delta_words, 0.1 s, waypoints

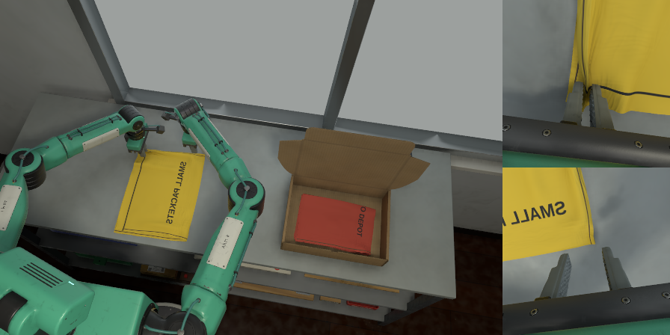R -201 1352 783, 0 100 1, 15 -1 99, 40. L -413 1442 801, -1 100 -8, -15 -8 -99, 10. Base. Camera 1457, 0 89 45, 100 0 0

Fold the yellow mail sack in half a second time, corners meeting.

R right 0 tipnear 1 L left 2 up 1 near 4 tipaway 1 open 5 B500500500
